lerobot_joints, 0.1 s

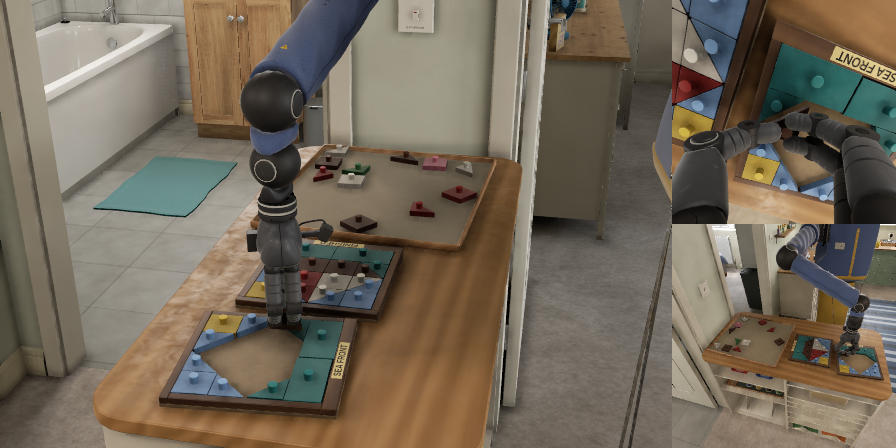R joints 90 14 -113 92 -67 -1 61, 733 24 44, 0 0 -100, -29 96 0, 2, tips 0 -15 158, 15 10 159, -15 10 159. Torso joints 836. Base. Camera 439 1244 777, 15 -90 -42, -99 -16 -2
{"j1.pos": 89.7, "j2.pos": 14.1, "j3.pos": -113.0, "j4.pos": 92.0, "j5.pos": -67.4, "j6.pos": -0.9, "j7.pos": 61.1, "grip.pos": 1, "thumb_x.pos": 0.0, "thumb_y.pos": -14.6, "thumb_z.pos": 158.0, "index_x.pos": 15.2, "index_y.pos": 10.3, "index_z.pos": 159.5, "middle_x.pos": -15.2, "middle_y.pos": 10.0, "middle_z.pos": 159.4, "t1.pos": 835.7, "forward.pos": 0.0, "left.pos": 0.0, "turn_left.pos": 0.0}

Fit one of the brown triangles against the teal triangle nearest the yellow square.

{"j1.pos": 88.8, "j2.pos": 14.0, "j3.pos": -113.3, "j4.pos": 91.2, "j5.pos": -66.9, "j6.pos": -1.6, "j7.pos": 60.6, "grip.pos": 0, "thumb_x.pos": 0.0, "thumb_y.pos": -13.7, "thumb_z.pos": 157.2, "index_x.pos": 15.2, "index_y.pos": 9.4, "index_z.pos": 159.5, "middle_x.pos": -15.2, "middle_y.pos": 9.1, "middle_z.pos": 158.8, "t1.pos": 835.6, "forward.pos": 0.0, "left.pos": 0.0, "turn_left.pos": 0.0}
